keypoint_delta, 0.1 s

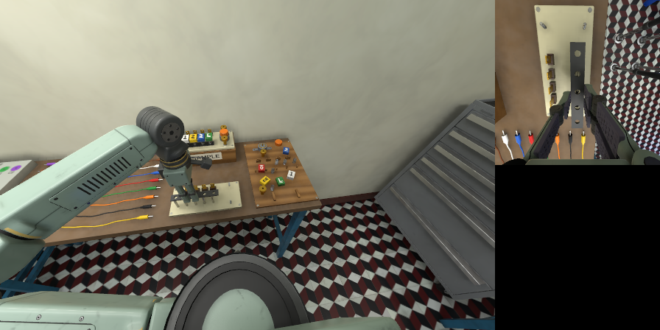R -179 441 290, 0 100 0, 15 0 -99, 21. Base. Head -7 47. Camera 516, 0 73 68, 100 0 0

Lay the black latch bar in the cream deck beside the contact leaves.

R492507499500500491496500509 B500500500 E500499
